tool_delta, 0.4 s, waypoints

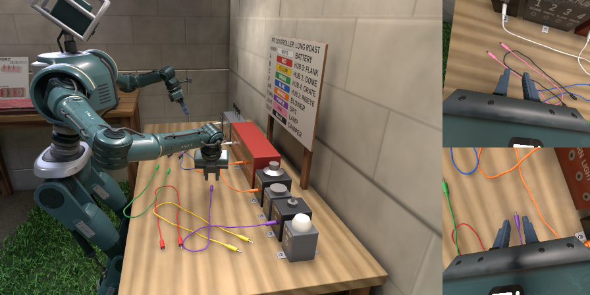R -28 521 938, 0 91 41, 100 0 0, 26. L -173 443 1477, 40 91 6, 17 0 -99, 26. Base. Camera 579, 0 40 92, 100 -1 0

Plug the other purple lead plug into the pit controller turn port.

R483499538499500502500 L500500500 B500500500
